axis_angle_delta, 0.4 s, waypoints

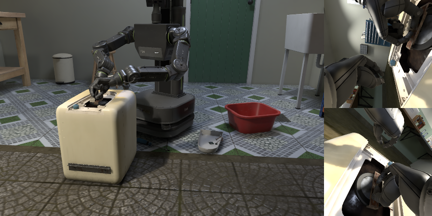R 649 55 390, 7 2 -100, 97 23 7, 2, tips 14 27 90, 16 46 91, 5 38 53, -9 35 47, -18 35 42. L 739 141 451, 74 -2 -68, -35 85 -41, 2, tips 12 -32 105, 20 -47 105, 5 -47 105, -8 -34 55, -18 -33 50. Base. Camera 1527 1063 779, -78 -54 -31, -57 82 0

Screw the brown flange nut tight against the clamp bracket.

right position: 0.0 0.0 -0.3; rotation: 0.00 -0.01 -1.00 11.7; gripper: 0.0; thumb: 0.3 1.4 -0.7; index: 0.3 -1.4 -0.9; middle: 0.0 0.0 0.0; ring: 0.1 -0.1 0.1; little: 0.1 -0.1 0.1
left position: 0.0 0.0 0.0; gripper: 0.3; thumb: 0.0 0.0 0.0; index: 0.0 -0.1 0.1; middle: 0.0 0.0 0.0; ring: 0.0 0.0 -0.1; little: 0.0 0.0 0.1
base: 0.0 0.0 0.0
